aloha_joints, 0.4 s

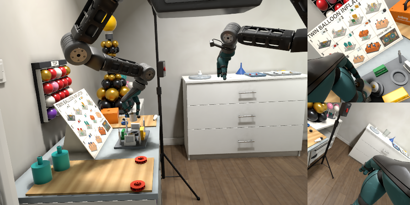R joints 5 43 -47 134 0 -83 61, 370 -139 324, 0 0 -100, 100 -1 0, 96, tips 15 -12 123, 21 106 124, 4 106 125, -13 107 122. L joints 7 46 -51 106 16 -98 144, 328 312 162, 1 -12 -99, 8 -99 12, 18, tips 16 -23 124, 16 -68 125, 7 -45 63, -10 -42 56. Torso joints 575. Base. Camera -834 117 476, 97 7 -22, 6 -100 -6
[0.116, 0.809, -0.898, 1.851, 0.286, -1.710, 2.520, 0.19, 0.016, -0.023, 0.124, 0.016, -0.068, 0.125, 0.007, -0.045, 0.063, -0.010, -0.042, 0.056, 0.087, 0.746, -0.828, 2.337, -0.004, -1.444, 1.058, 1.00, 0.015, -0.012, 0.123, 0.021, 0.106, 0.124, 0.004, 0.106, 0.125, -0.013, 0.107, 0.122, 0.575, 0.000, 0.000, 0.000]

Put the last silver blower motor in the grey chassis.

[0.305, 0.675, -0.800, 1.572, 0.412, -1.737, 2.447, 0.03, 0.017, -0.039, 0.120, 0.017, -0.052, 0.121, 0.007, -0.045, 0.063, -0.010, -0.043, 0.056, 0.085, 0.748, -0.828, 2.337, -0.004, -1.442, 1.059, 1.00, 0.015, -0.012, 0.123, 0.021, 0.106, 0.124, 0.004, 0.106, 0.125, -0.013, 0.107, 0.122, 0.576, 0.000, 0.000, 0.000]
